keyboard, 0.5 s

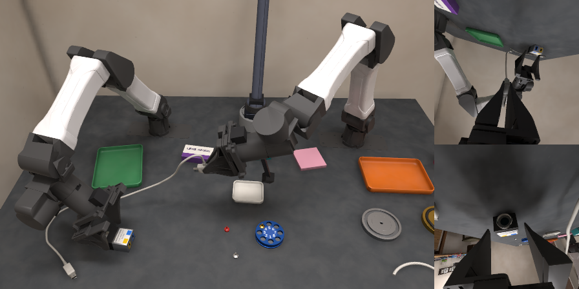R -245 692 470, 62 78 -10, 17 -1 99, 68. L -22 569 554, -93 34 11, -9 10 -99, 9. Camera 725, 0 67 74, 100 0 0

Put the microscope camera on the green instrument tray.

R> a2 f11 s2 e1 j1 x1 L> x9
